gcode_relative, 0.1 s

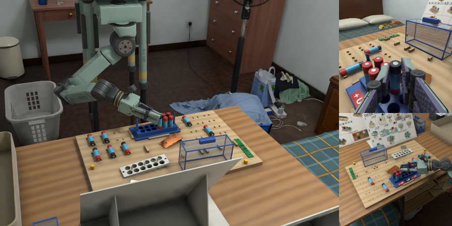R 717 16 96, 60 75 -27, 78 -63 -1, 17. Base. Camera 1818 -359 833, -79 31 -53, 34 94 4

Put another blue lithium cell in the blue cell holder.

G91 G1 X0.0 Y0.1 Z-2.5 A0.0 B0.0 C0.0 S12.4
